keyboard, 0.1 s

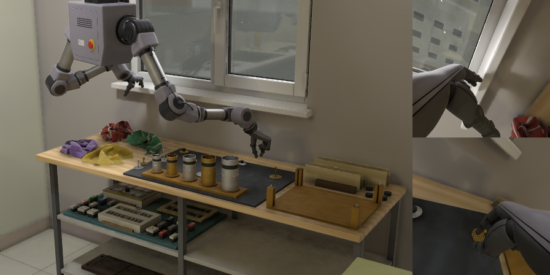R 243 852 2606, -1 100 1, 90 0 45, 5, tips 15 32 125, 22 61 125, 5 43 74, -11 40 66, -27 37 59. L -385 685 3197, -21 80 56, -65 31 -69, 96, tips 15 12 123, 26 -105 124, 5 -106 125, -16 -106 122, -40 -102 103. Base. Camera 970, 0 28 96, 100 -1 0

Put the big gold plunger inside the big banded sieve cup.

R> d20 f4 s1 e4
